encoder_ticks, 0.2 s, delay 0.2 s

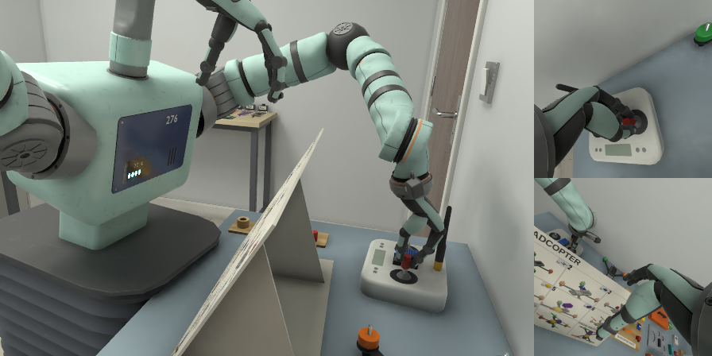R joints 147 74 -78 127 -105 112 -131, 358 -113 357, -8 0 -100, 100 0 -8, 81, tips 13 -10 103, 18 89 104, 3 90 105. L joints 123 45 -116 92 118 -73 123, 566 108 73, -28 -19 -94, -77 -54 34, 10, tips 13 -24 104, 21 -46 106, 6 -49 106. Torso joints 167. Base. Camera 592 -529 402, -40 86 -32, 90 43 4
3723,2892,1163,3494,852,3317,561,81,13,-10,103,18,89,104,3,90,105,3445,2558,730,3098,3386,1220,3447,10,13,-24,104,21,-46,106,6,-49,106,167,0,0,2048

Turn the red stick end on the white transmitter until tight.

3723,2892,1163,3494,852,3317,561,81,13,-10,103,18,89,104,3,90,105,3387,2602,807,3113,3314,1258,3156,0,14,-35,102,20,-42,104,5,-42,103,167,0,0,2048
